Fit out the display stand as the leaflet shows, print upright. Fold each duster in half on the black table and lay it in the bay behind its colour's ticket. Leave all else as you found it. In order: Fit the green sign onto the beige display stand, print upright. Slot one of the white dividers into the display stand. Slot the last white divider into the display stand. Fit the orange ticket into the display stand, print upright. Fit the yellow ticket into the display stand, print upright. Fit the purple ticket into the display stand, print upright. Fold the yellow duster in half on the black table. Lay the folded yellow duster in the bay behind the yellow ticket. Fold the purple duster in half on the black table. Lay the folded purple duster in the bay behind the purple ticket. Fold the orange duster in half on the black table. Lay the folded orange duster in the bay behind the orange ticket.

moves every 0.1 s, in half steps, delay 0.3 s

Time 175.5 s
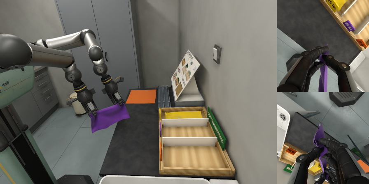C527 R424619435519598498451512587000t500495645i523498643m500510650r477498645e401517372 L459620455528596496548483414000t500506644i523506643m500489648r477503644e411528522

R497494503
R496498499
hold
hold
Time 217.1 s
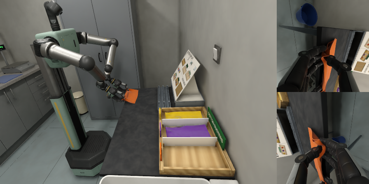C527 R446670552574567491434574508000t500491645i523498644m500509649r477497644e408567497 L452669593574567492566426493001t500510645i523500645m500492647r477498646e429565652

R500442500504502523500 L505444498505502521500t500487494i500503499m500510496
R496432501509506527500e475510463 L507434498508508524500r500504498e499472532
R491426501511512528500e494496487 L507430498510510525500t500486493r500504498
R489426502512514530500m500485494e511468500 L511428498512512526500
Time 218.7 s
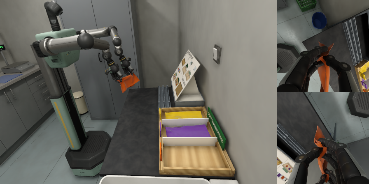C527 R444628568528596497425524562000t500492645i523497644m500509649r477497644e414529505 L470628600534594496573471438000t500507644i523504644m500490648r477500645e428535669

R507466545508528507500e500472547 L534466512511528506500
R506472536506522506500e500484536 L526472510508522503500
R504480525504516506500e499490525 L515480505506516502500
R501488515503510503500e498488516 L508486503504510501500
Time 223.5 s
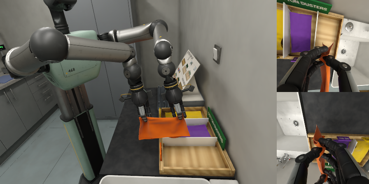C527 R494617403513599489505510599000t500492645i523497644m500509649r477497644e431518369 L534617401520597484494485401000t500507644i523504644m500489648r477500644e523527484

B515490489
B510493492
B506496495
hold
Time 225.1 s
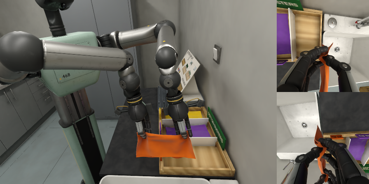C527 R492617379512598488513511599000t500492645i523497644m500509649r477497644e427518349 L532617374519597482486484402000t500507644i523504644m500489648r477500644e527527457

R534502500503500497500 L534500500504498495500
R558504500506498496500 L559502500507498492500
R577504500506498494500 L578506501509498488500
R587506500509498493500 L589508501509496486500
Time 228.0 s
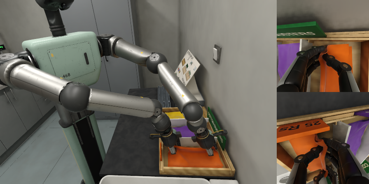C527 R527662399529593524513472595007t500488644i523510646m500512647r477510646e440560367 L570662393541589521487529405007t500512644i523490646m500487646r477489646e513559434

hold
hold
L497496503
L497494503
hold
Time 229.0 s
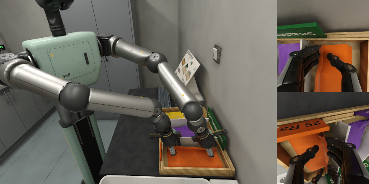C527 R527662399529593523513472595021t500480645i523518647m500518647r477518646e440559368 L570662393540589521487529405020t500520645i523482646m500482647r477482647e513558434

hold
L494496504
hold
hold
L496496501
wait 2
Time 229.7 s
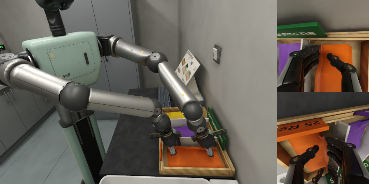C527 R527662399529593523513472595021t500480645i523518647m500518647r477518646e440559368 L570662393541589521487529405020t500520645i523482646m500482647r477482647e514558434

hold
hold
hold
hold
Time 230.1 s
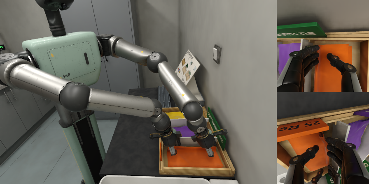C527 R527662399529593524513472595021t500480645i523518647m500518647r477518647e440559368 L570662393540589521487529405020t500520645i523482646m500482647r477482647e514558434

R496482501498500499500 L497482503497500501500
R495466502 L496466505
R494454504496500501500 L495452507496500501500
R494446504493498502500 L494446506494500500500
R494440506491498501500 L494438506491498501500
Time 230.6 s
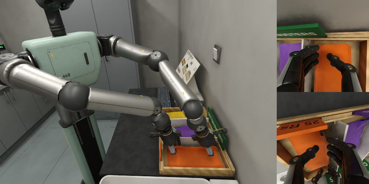C527 R527659399529593523513473595021t500480645i523518647m500518647r477518646e440557366 L570658393540589520487527405020t500520645i523482646m500482647r477482647e516555436

R492438505491500501500 L493438508491498501500
R492448504494500500500 L494448506
R493466502496498501500 L494466504496500501500
R496482501 L496482501
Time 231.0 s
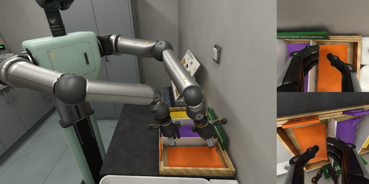C527 R526646400528594517513478597021t500480645i523518647m500518647r477518646e440549364 L569646394540591515487521403020t500520645i523482646m500482647r477482647e523544445

hold
hold
hold
hold
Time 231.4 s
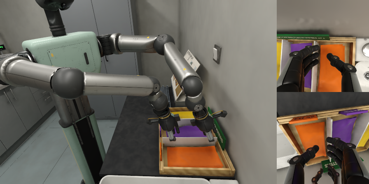C527 R526642400528595516512480597021t500480645i523518647m500518647r477518646e440545364 L569642395539591513487519403020t500520645i523482646m500482647r477482647e525541448

R496498501
R492490499498500499500t500496500i500504500m500504500r500504500 L493488502498498499500t500504500i500497500m500496500r500496500e501506503
R482476496494498500500t500493500i500507500m500507500r500507500e499474496 L487474502494498500500t500507500i500493500m500493500r500493500
R470456493489496502500t500490500i500510500m500510500r500510500 L475458504489496502500t500510500i500490500m500490500r500490500
R454436492483492505500t500488500i500511500m500511500r500511500 L463438503483492505500t500511500i500489500m500489500r500489500
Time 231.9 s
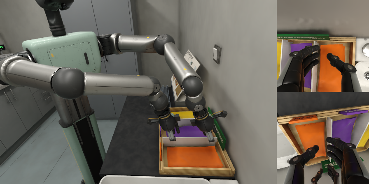C527 R526642400528595515512481597022t500480645i523519647m500519647r477519646e440545364 L568641394539591513488519403021t500520645i523481646m500481647r477481647e525541449

R437430492482490504500i500509500m500509500r500509500 L449430507481490506500t500509500i500491500m500491500r500491500e516454544
R423432489483488505500 L436432506483488506500e509446539
R417440487485488505500 L430440506485488507500e504448531
R422450486487490506500 L434450506487490506500t500502500e500454523
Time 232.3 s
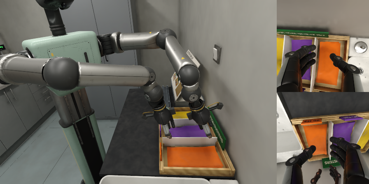C527 R517630398525597506507492599045t500468645i523530647m500531647r477531647e438533359 L561630395536593504492507401044t500531645i523470647m500470647r477470647e529533459

R435462491492490505500 L447460506492492505500e496458516
R455474494494492504500 L462472505494492506500e495470507
R474484497 L478484503e497484503
R489492500 L489494500
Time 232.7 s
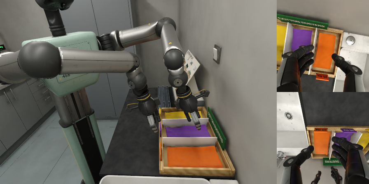C527 R501619396522597499499501600050t500466645i523533647m500533647r477533647e431523353 L548619396533594497500497400049t500534645i523467647m500467647r477467647e529522465

R496498501499500502500 L496498501
hold
hold
hold
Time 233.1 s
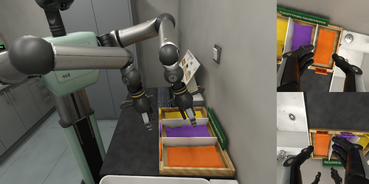C527 R498617395521598498497503600050t500466645i523533647m500533647r477533647e430521352 L545617397531595497502496400049t500534645i523467647m500467647r477467647e529520466

hold
L496498499
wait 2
L496498501
hold
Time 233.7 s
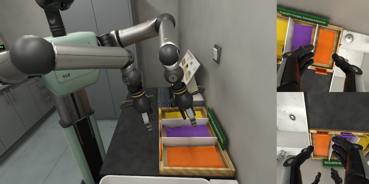C527 R498617395521598498497503600050t500466645i523533647m500533647r477533647e430521352 L545617397531595497502496400049t500534645i523467647m500467647r477467647e529520466

hold
hold
hold
hold
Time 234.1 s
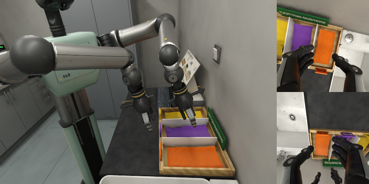C527 R498617395521598498497503600050t500466645i523533647m500533647r477533647e430521352 L545617397531595497502496400049t500534645i523467647m500467647r477467647e529520466

hold
hold
hold
hold
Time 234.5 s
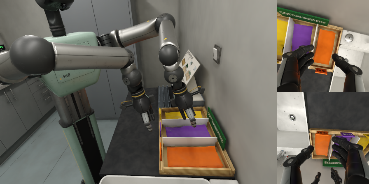C527 R498617395521598498497503600050t500466645i523533647m500533647r477533647e430521352 L545617397531595497502496400049t500534645i523467647m500467647r477467647e529520466

done
